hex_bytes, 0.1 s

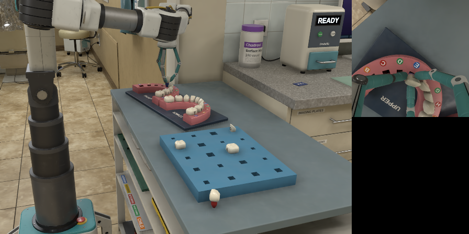R -33 451 1590, 0 100 0, 66 0 -75, 16, tips 0 -12 199, 12 8 199, -14 9 199. Base. Camera 527, 1 37 93, 100 -2 0

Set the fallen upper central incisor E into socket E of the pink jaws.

8017FD83E80480080EFE98007EF8058108188077EE7FC807800800800
